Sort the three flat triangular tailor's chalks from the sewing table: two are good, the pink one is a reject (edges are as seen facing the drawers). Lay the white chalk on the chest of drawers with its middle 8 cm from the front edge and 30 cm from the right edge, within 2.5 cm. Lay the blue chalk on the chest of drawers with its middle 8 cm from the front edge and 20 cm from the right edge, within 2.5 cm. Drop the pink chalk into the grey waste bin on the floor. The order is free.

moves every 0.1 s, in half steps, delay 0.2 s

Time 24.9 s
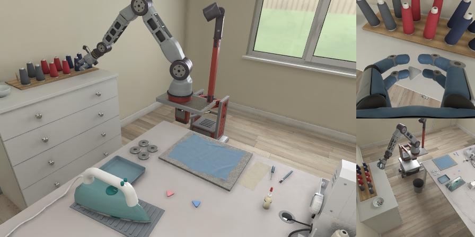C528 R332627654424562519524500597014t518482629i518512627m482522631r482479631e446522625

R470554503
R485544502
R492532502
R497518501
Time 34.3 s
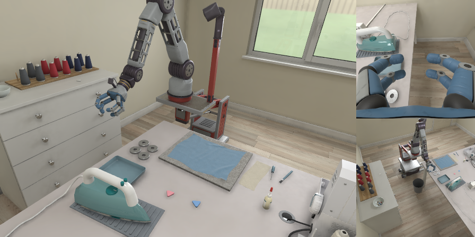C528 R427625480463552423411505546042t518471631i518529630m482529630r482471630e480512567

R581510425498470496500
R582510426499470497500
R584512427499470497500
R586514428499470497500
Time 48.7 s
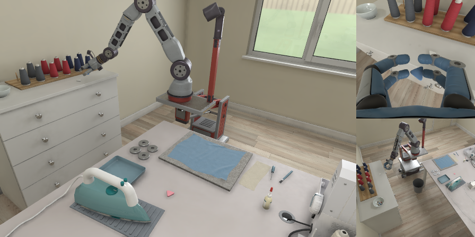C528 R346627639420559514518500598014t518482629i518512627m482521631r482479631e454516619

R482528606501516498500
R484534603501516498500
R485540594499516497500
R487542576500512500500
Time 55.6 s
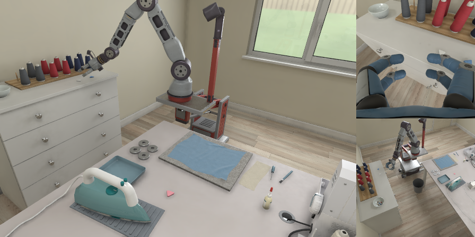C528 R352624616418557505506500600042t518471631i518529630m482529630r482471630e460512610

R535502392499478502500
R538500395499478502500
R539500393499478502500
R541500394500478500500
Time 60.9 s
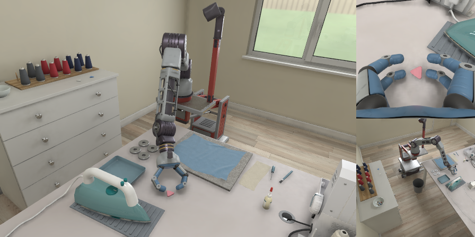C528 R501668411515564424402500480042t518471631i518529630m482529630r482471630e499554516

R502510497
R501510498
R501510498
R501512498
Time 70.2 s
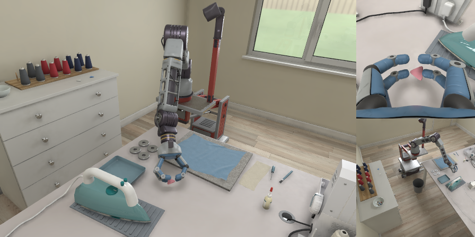C528 R501654414511562422401501487015t518482629i518512628m482521631r482478631e501543523

R463434573499522502500
R448446578499524502500
R436458578500524500500
R427470577502522501500
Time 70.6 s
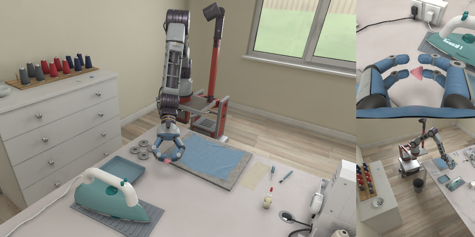C528 R493640429499561420400501502015t518482629i518512628m482521631r482478631e501528536

R419478575502522501500
R418486574502522501500
R416492573502520501500
R414496572502520501500
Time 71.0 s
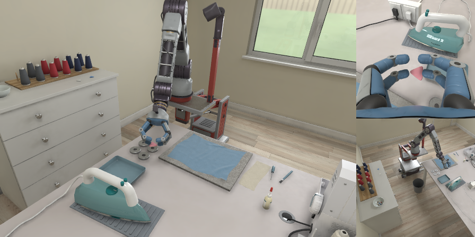C528 R477635445486561422402500518015t518482629i518512628m482521631r482478631e497520547

R414498572502520501500
R416502573502520501500
R416504573502518501500
R418506577503518499500
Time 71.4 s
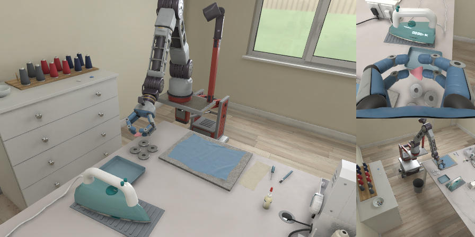C528 R459635461475562425405500531015t518482629i518512628m482521631r482478631e491516555

R421504581503520499500
R424504583502520501500
R429504586502520501500
R434506589503520499500
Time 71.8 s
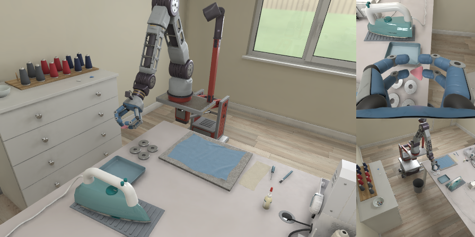C528 R441636478465563430410499544015t518482629i518512628m482521631r482478631e485513562

R438506591501520498500
R441510593500520500500
R446514596502520501500
R451524596503520499500
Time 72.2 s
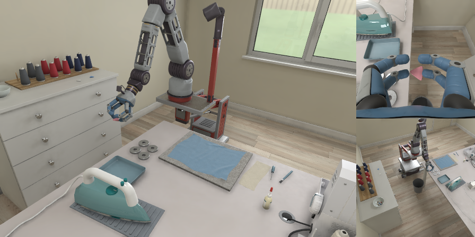C528 R428637497456563436417500556015t518482629i518512628m482521631r482478631e480512569

R454534596501520498500
R459552590503518499500
R467564581503514499500
R475582564503510499500
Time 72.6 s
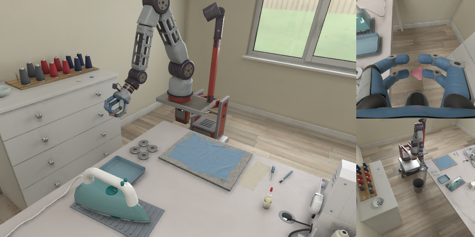C528 R418644518449564443426500567015t518482629i518512628m482521631r482478631e471514572

R485596552500508500500
R495606535500504500500
R505610526
R513610524503498499500
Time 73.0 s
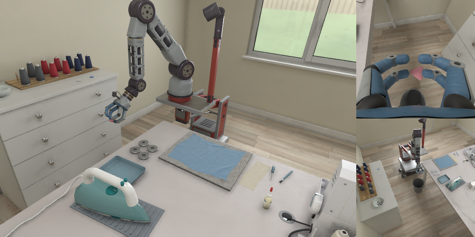C528 R414664529446565446429500571015t518482629i518512628m482521631r482478631e451528565

R520608529
R527604533
R533604534
R538598537
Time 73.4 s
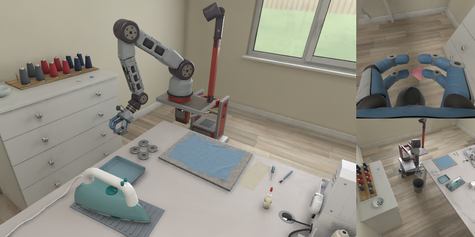C528 R418687535447566447429499570015t518482629i518512628m482521631r482478631e434553557

R543596540
R547594542499502497500
R550594542
R547594538
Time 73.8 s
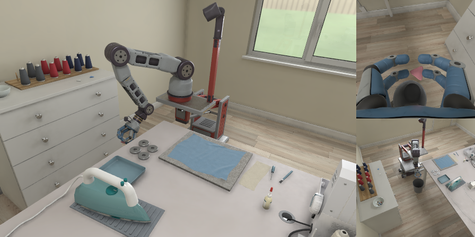C528 R427707544447566447429500570015t518482629i518512628m482521631r482478631e423582553

R542598535500502500500
R538602530
R536604526
R533606522
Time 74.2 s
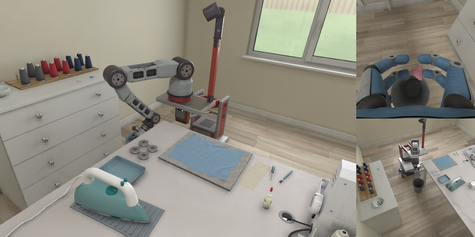C528 R436728551447566447430500571015t518482629i518512628m482521631r482478631e420612554

R529608518
R527610514
R523608512
R520598510
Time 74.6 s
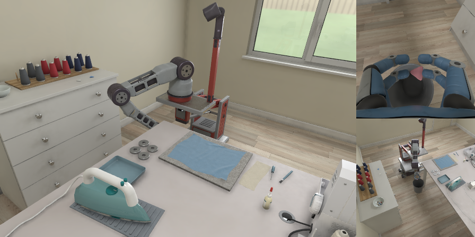C528 R443751555447566447430500571015t518482629i518512628m482521631r482478631e424638556

R518588509501502498500
R518572509
R515554507
R507528504
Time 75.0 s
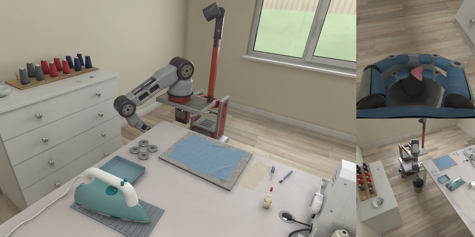C528 R447770557446566448430500572015t518482629i518512628m482521631r482478631e431654558

R503510502
hold
hold
hold
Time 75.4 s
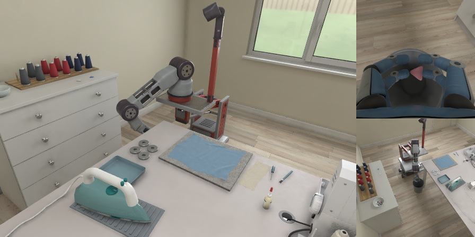C528 R448774557447567448430500572015t518482629i518512628m482521631r482478631e432658559

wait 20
Ri500501500m500492497
Rt500497501i500506501m500497498r500504498
Rt500492502i500513503m500504500r500497499
Rt500490502i500515502m500508500r500493499
Ri500512502r500492500
hold
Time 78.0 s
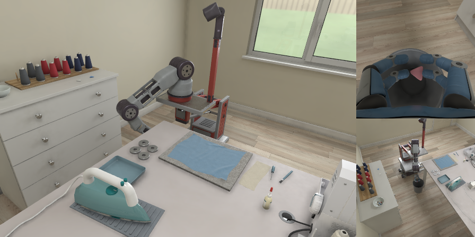C528 R448774557447567448430500572028t518477630i518520630m482522630r482478630e432658559

Rr500498500
Ri500501500
hold
hold
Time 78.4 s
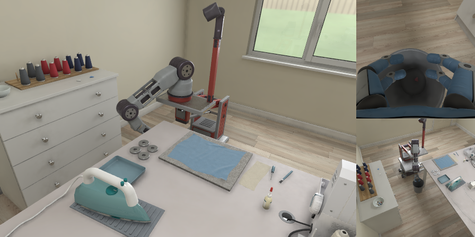C528 R448774557447567448430500572042t518471631i518529631m482529631r482471630e432658559

R500494500t500498500i500502500m500502500r500498500
R500474500t500495503i500505503m500505503r500495503
R500452500t500492508i500508508m500509508r500491508
R498430499t500490511i500510512m500510512r500490512
R498416499t500489513i500508512m500508512r500492512
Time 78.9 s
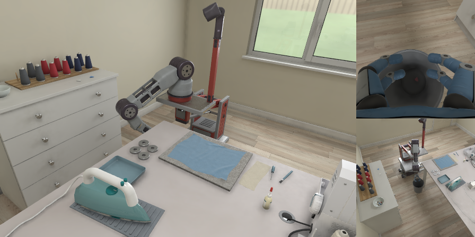C528 R448769557447567448430500572052t518466634i518534634m482534634r482466634e431654558

R500402500t500489508i500511508m500510508r500490508
R500398500t500491504i500510504m500510504r500490504
R500404500r500493502
R500418500t500497500
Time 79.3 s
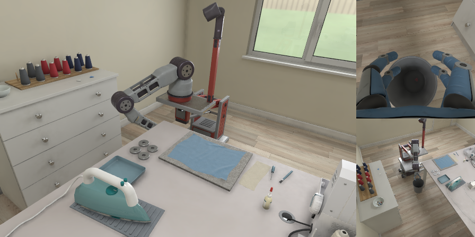C528 R448749558447567448430500572079t518453647i518547646m482547646r482453646e425639554

R500436500
R498456499
R498478499
hold
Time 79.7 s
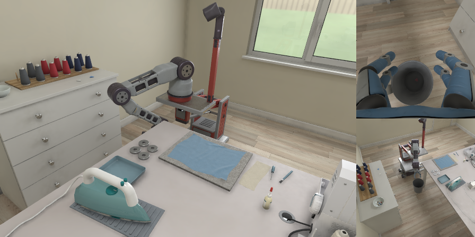C528 R448735557447567448430500572085t518450647i518550646m482550646r482450647e423628553

hold
hold
hold
hold
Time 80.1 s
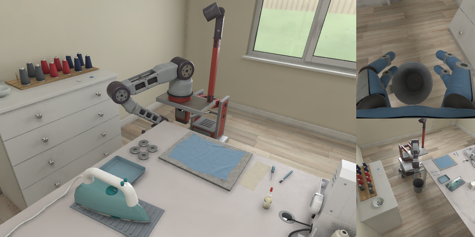C528 R448734557447567448430500572085t518450647i518550646m482550646r482450647e423628553

hold
hold
hold
hold
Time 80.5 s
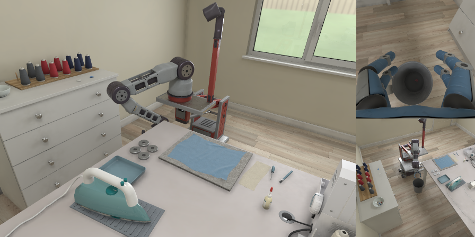C528 R448734557447567448430500572085t518450647i518550646m482550646r482450647e423628553

done
